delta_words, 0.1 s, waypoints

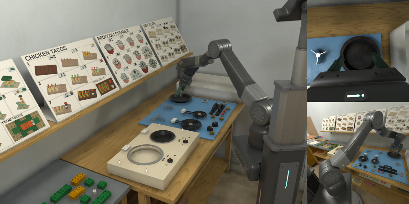R 167 747 1936, -36 92 18, 46 0 89, 87. Base. Camera 830, -1 39 92, 100 3 0

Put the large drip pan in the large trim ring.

R down 9 away 4 tipaway 0 B501500500
